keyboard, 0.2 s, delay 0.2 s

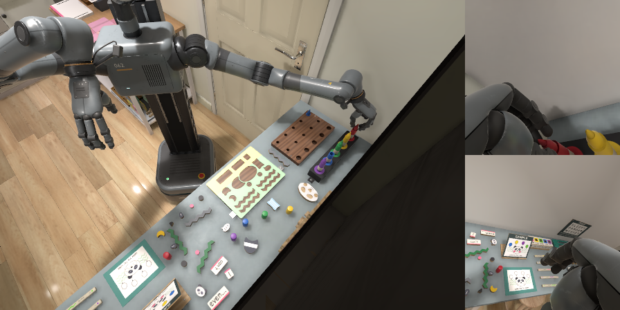R -344 505 409, 0 100 0, 8 0 -100, 96, tips 17 -13 122, 29 106 123, 6 107 125, -18 107 121. L 517 837 657, 1 100 -2, -92 1 38, 15, tips 17 -29 124, 25 -60 125, 6 -60 125, -14 -43 57. Base. Camera 967, -2 85 53, 100 3 0

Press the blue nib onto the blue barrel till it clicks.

L> r12 z10 thumb 0 -1 0 middle 0 2 0 ring 0 1 4
